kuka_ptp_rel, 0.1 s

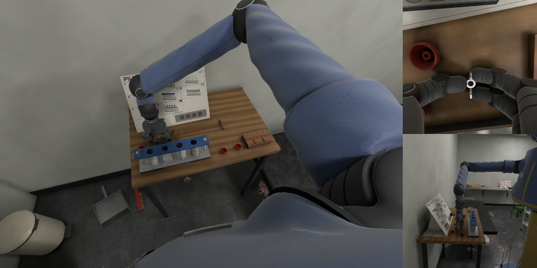R joints 90 20 -118 100 -62 -6 -79, 698 -25 1, 1 0 -100, -36 -93 -1, 5, tips 0 -16 157, 15 11 159, -15 13 159. Torso joints 827. Head -22 53. Camera 126 -32 783, 55 -22 -81, -38 -92 0

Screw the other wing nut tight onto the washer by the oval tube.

GRIP(0.0)
SET_thumb({thumb_x 0.0, thumb_y 1.0, thumb_z 0.7})
